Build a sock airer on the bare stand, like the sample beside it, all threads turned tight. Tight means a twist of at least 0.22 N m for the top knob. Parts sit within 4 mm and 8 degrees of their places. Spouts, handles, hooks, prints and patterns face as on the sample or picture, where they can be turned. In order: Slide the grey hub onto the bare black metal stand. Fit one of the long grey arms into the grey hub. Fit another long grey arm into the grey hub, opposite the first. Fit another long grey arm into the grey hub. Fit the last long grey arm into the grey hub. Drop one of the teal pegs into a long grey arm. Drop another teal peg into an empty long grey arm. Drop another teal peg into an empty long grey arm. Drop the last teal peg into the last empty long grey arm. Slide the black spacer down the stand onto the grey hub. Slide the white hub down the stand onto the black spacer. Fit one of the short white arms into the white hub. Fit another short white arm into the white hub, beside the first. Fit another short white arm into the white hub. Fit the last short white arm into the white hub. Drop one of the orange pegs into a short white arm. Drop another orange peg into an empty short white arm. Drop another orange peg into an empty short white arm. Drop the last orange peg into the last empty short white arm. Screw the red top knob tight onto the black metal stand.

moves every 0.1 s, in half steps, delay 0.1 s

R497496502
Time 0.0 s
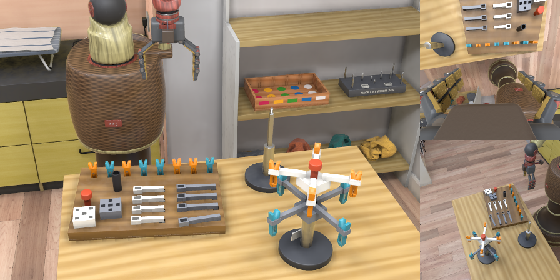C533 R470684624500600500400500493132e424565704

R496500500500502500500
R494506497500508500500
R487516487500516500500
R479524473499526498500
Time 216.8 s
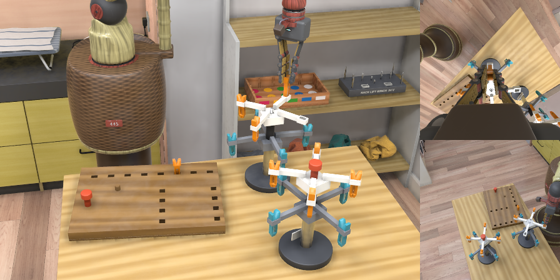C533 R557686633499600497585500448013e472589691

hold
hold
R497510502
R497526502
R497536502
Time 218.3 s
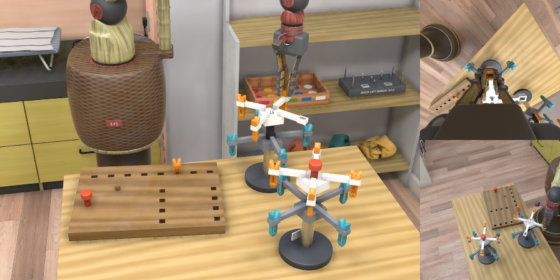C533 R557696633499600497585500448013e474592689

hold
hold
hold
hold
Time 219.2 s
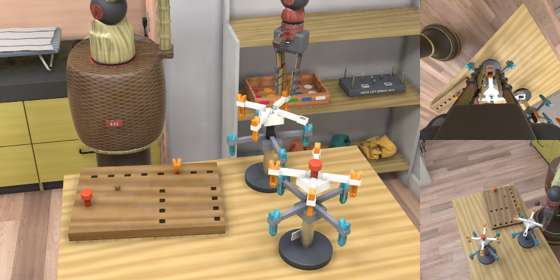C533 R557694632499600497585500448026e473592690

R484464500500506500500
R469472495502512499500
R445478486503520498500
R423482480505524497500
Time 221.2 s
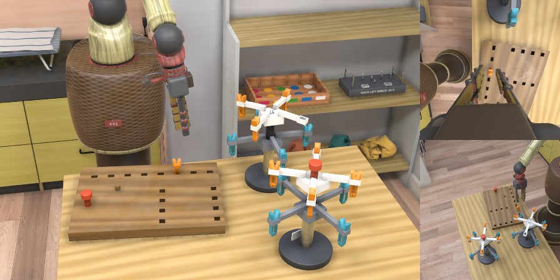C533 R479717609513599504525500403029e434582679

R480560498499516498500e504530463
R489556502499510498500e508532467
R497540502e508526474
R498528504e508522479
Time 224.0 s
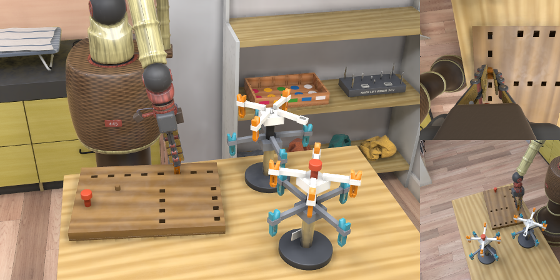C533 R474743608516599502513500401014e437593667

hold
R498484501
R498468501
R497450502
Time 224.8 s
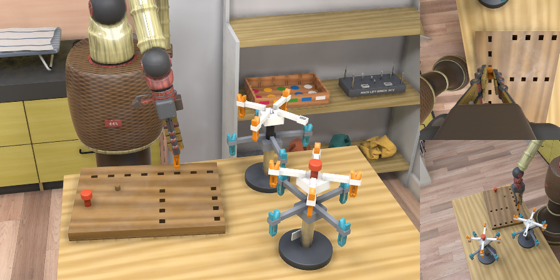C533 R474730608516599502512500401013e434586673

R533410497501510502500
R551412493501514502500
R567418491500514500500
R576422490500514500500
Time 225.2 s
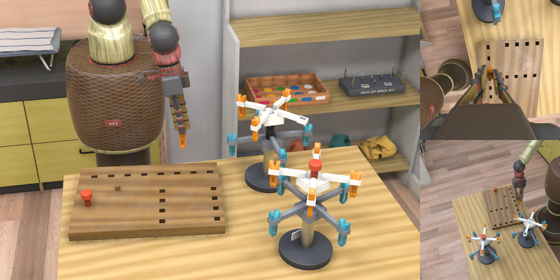C533 R481712607515599500505500400013e434579681

R577426492502514499500
R577426492502512499500
R578426491499512498500
R578428491499514498500
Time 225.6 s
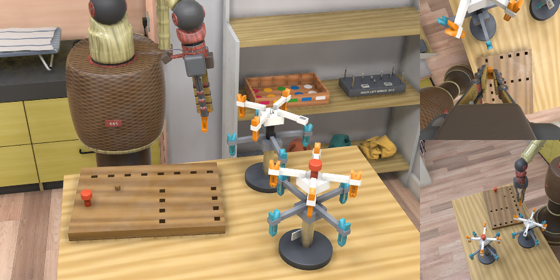C533 R498696605514599500495500400013e439577684

R581430492500514500500
R584434492500514500500
R587438490500514500500
R589444489499514498500
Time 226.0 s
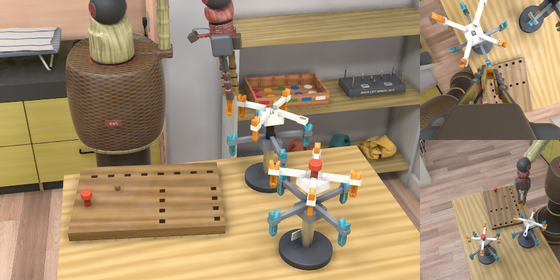C533 R516681603513599498485500401013e446578683

R593452489499516498500
R598466489499516498500
R601478489500516500500
R601492489500518500500
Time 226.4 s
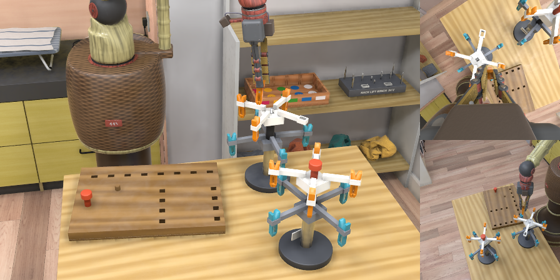C533 R537672600512599496474500404013e457585679

R596502490499518498500
R584510492499516498500
R570514493499516498500
R554518496499518498500
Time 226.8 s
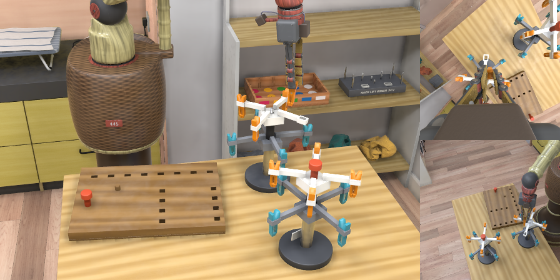C533 R558672598511599495461500408013e472599673

R537518496499518498500
R521516499499512498500
R508516502499508498500
R499512503
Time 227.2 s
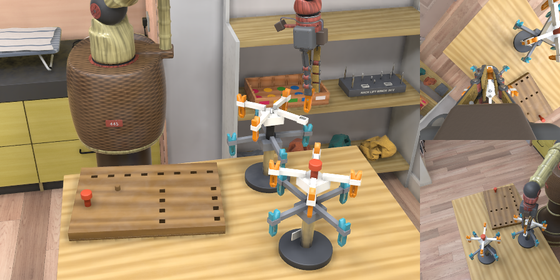C533 R568676597510599494451500413013e480609670

R497508502
R497502502
hold
hold
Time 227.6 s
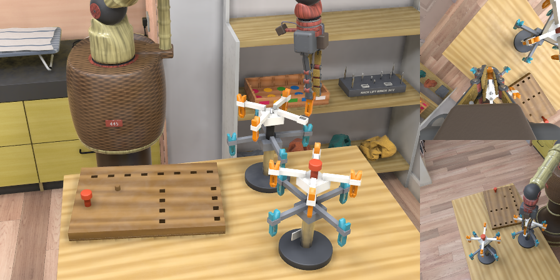C533 R568679597511599493449500414013e480610670

hold
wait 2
R494496506
R492496507
hold
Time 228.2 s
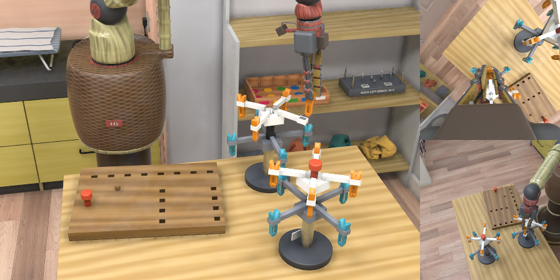C533 R568679597510599494449500414013e480610671

hold
hold
hold
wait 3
R490502506500502500500
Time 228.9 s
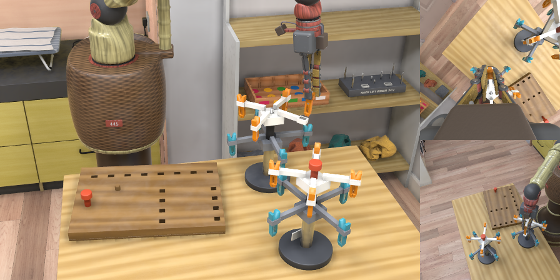C533 R568679597510599494449500414013e480609671

R485510509
R483508510
R488504507
R493504504
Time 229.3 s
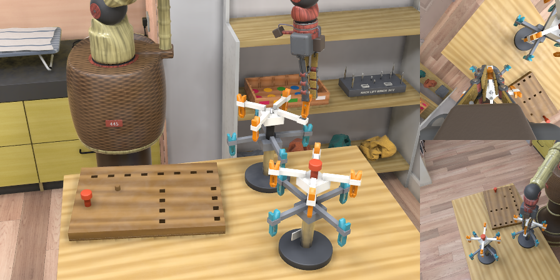C533 R566681598510599493449500414013e478606672

R496510505
R496512505
R496510505
R495508503
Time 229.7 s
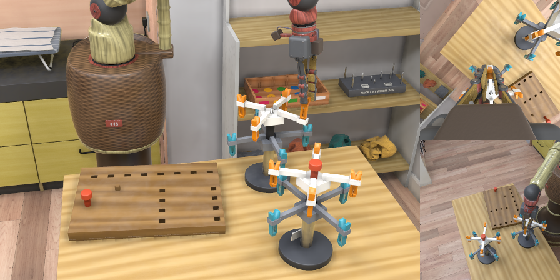C533 R565684598510599494449500414013e478606672

R497506502
hold
R498498504
hold
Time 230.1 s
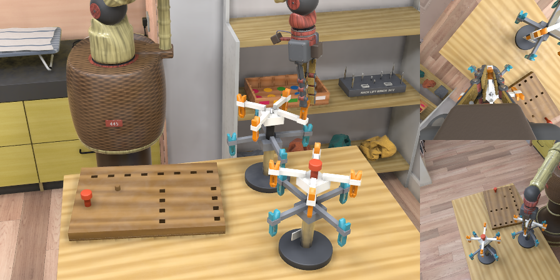C533 R565686598510599494449500414013e478607672

hold
hold
R495512503
R495526503
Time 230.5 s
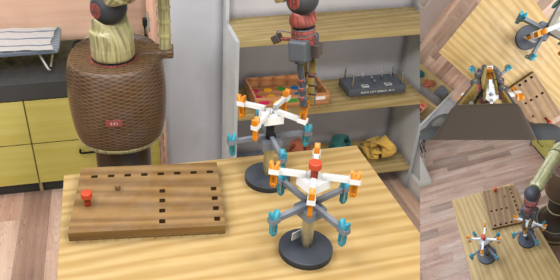C533 R565686598510599494449500414013e478607672

R496536505
R496534505
R496528505
R495516503
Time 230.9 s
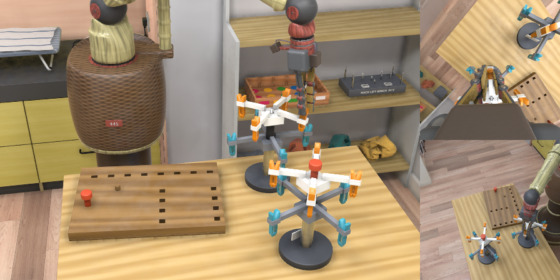C533 R565693599510599494449500414013e479608672

R495506503
hold
hold
R496496505500500500513
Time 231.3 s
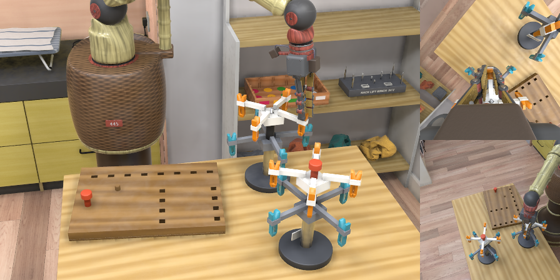C533 R565696599511599493448500414013e478608671

hold
hold
hold
hold
R498496501
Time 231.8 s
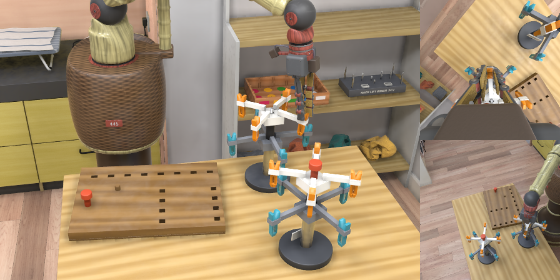C533 R565696599510599493449500414021e478608672

hold
hold
hold
R498482504
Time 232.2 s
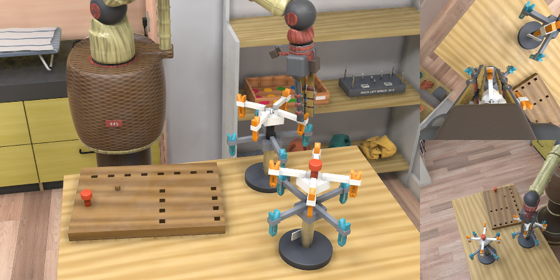C533 R565696599510599493448500414026e479608671

R498470504
R497462502
R492462502
R481466500501496502500
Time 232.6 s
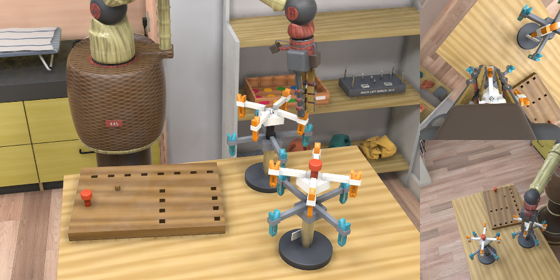C533 R565692599510599493449500414026e478607672

R465474495501492502500
R437484491501490502500
R413488486501488502500
R396490485501488502500
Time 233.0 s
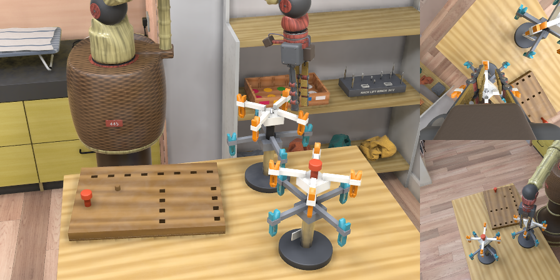C533 R558687597510599494453500412026e473602672

R391496485501488502500
R390502484501488502500
R391508481502486503520
R389512482502486503500
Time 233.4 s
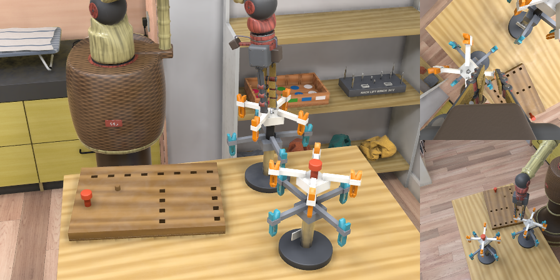C533 R535687593510599496461500408026e461592673

R390516484502488503500
R390518484500488504500
R390524484500488504500
R393530484499488503500
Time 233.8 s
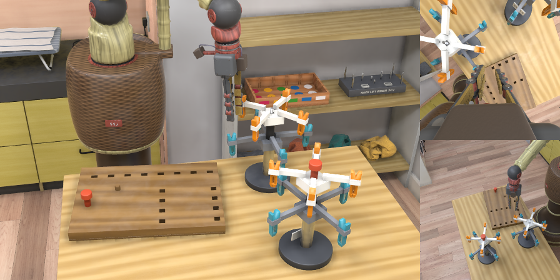C533 R512691588508600498470500404029e450587672

R395532483499488503500
R395534483500488504500
R395534483500488504500
R395538483499488503500
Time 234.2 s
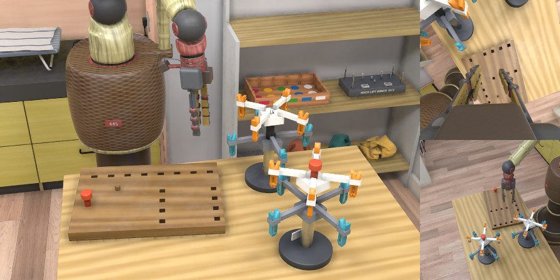C533 R490699584507600499479500402046e440586670

R395536483499488503500
R394540486500488504500
R396538485500488504500
R398540484499488503500
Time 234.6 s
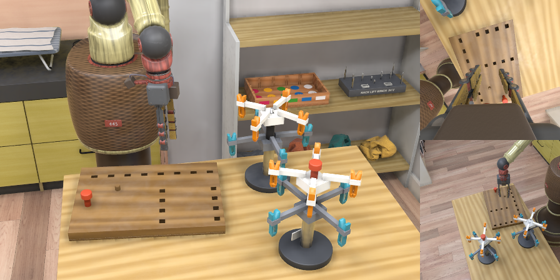C533 R467708579505600499489500401046e432587666

R398540484499488503500
R398540484499488503500
R397538482499488503500
R395538483499488503500
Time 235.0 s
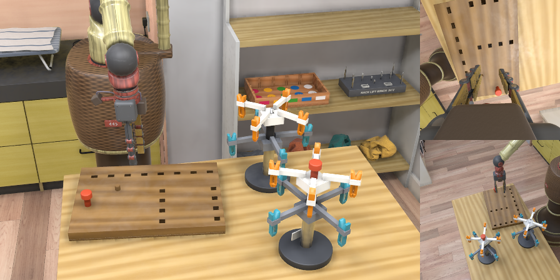C533 R445717575504600500498500400046e424590661

R398538484499488503500
R406540486500486504500
R417538486499486505500
R437536491498488504500
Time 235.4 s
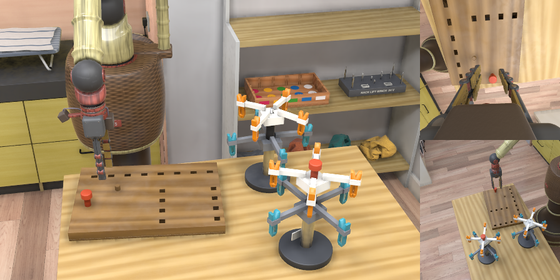C533 R424726571503600501508501400046e415595655

R452530494498488504500
R468528498499490503500
R486524499499494503500
R496518500498496501500
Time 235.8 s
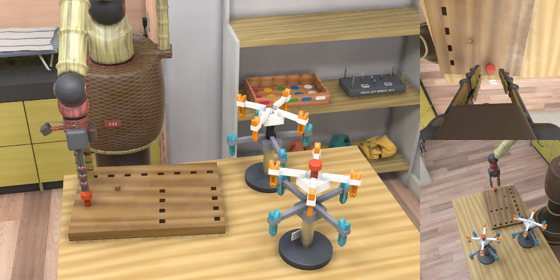C533 R413734569501600500516500401046e410600651

R499512503
R499506505500500500500
hold
R498496501
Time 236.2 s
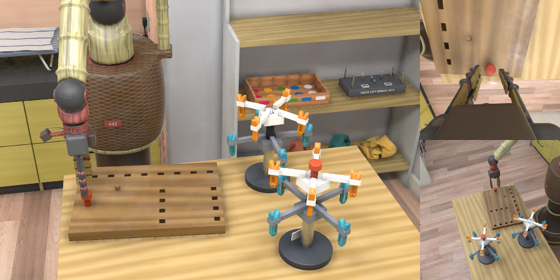C533 R412738568500600500518500402047e410602650

hold
hold
hold
R501496502
R503496501
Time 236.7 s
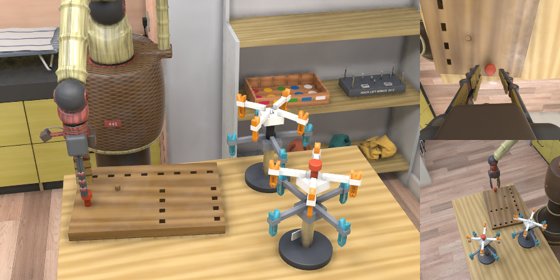C533 R412738568500600500518500402046e410602650

hold
hold
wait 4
R499514503
R502530503500502500473
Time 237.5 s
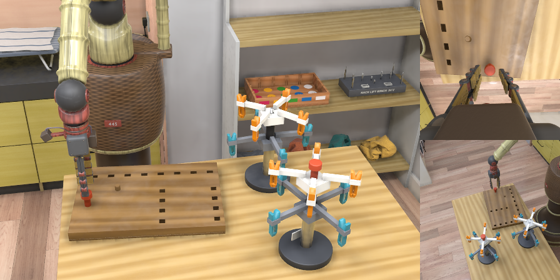C533 R413738568500600500518500402046e410602650

R502534503
R498526501
R498514504
hold
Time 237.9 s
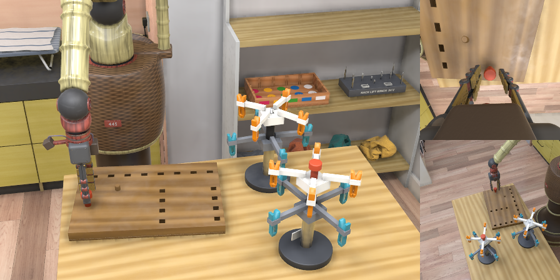C533 R413745568500600501517501401046e411606647

hold
hold
hold
hold
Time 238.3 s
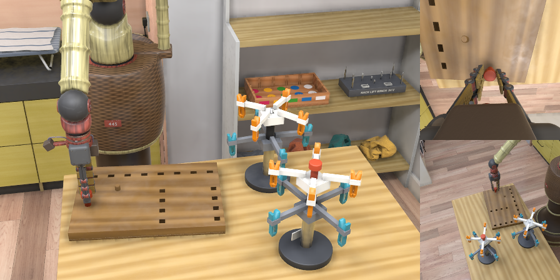C533 R413745569500600500517500401031e411606647

R498486501
R498474501
R499460503
R502454503500496500500
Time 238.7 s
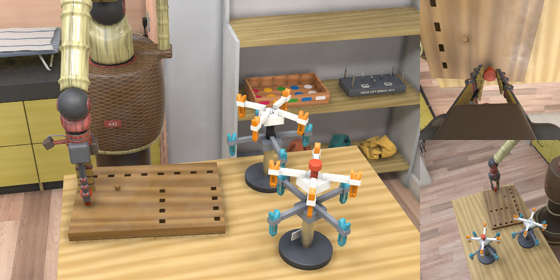C533 R413743568500600500517500401030e411605648

R513452506500488500500
R528452511500480500500
R552452521500470500500
R572450527500464500500
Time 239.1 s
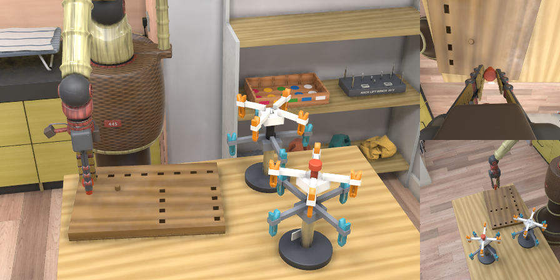C533 R416734570500600500525500403029e412599652

R587452532502462499500
R592452534502464499500
R595452535502464499500
R593452536502462499500
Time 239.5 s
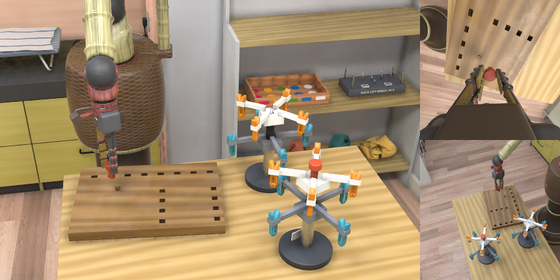C533 R434724576500600500550500414029e420592660

R592452534502462499500
R592452534501464497500
R595452535501464497500
R595450535499462498500
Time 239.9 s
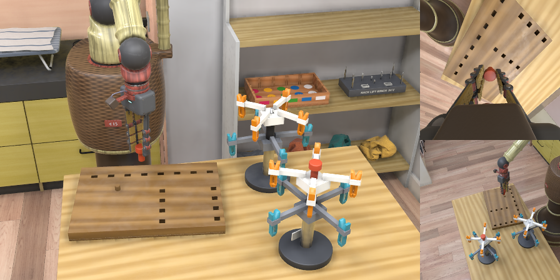C533 R455714583499600500572500431029e429586667

R595452535500462500500
R595454535502462499500
R594452533502462499500
R592452534501462497500
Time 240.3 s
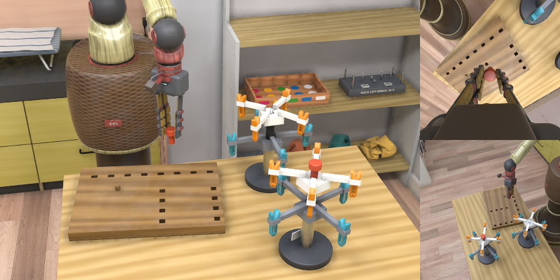C533 R476705591499600500589501454029e436583674

R593454536501464497500
R595456535502464499500
R595458535500462500500
R595460535499462498500
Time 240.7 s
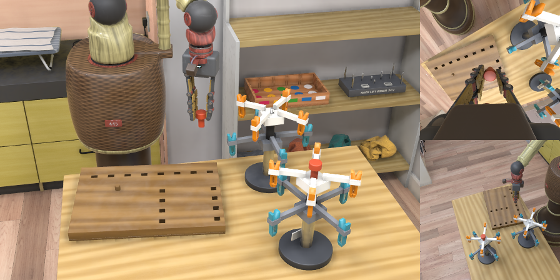C533 R496695598499600500598501480029e444582678

R593462536501462497500
R593464536502464499500
R592470534502464499500
R591474532499462498500
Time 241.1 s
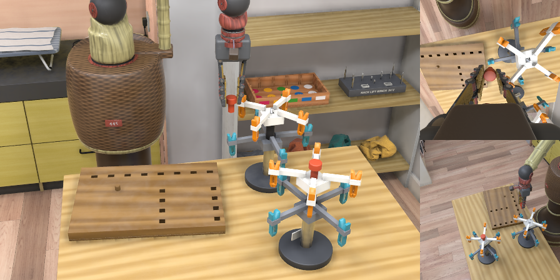C533 R517688606499600500600501508029e453583681

R581482531499462498500
R570486528501462497500
R553492522501464497500
R538496517500466500500
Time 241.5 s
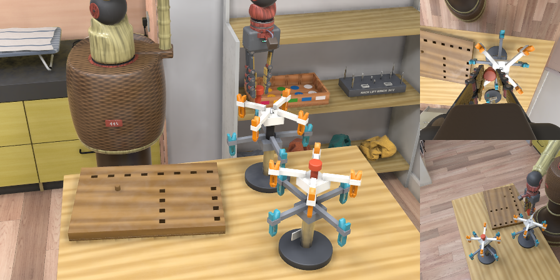C533 R536684612500600500593500536029e461587682

R522498510500472500500
R510500506500480500500
R502500503501488497500
R498498504
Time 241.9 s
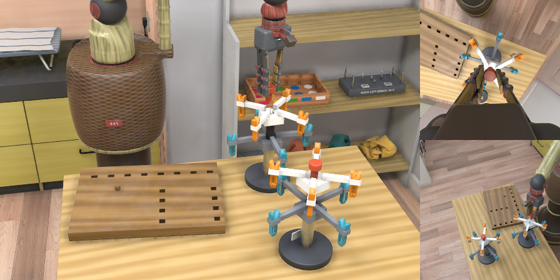C533 R542684614499600500583501555029e465589682

R496498505
hold
hold
hold
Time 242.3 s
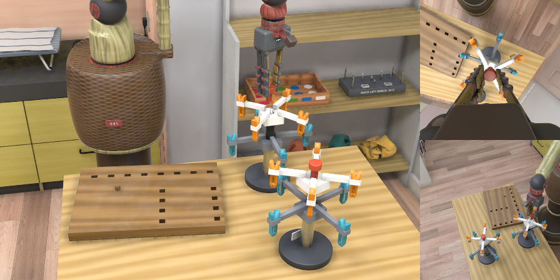C533 R542685615500600500582500557029e465589682

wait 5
R497496502
hold
hold
R502504492
R507512484
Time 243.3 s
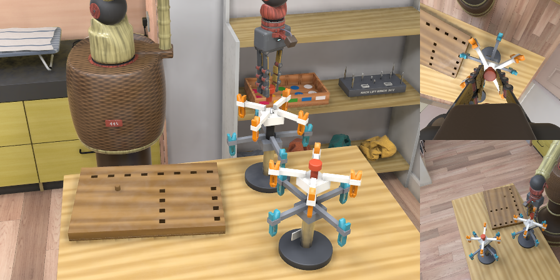C533 R542685615500600500582500557029e465589682

R507514484
R503510489
R498508497
R495512503
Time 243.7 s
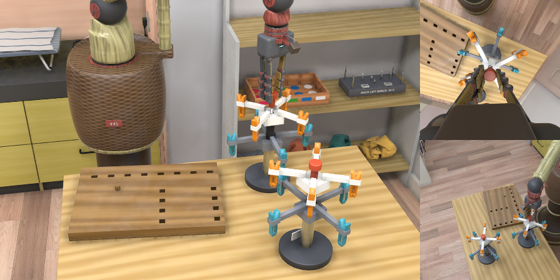C533 R544688611500600501582500557029e467592679

R496514505
R498514504498500501500
hold
R497500502
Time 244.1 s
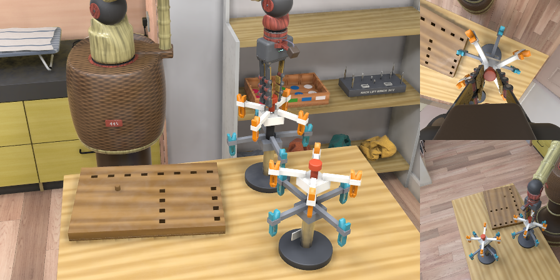C533 R544691611500600500582500557029e467593679

hold
hold
R495500503500546500500
R495500503500594500500
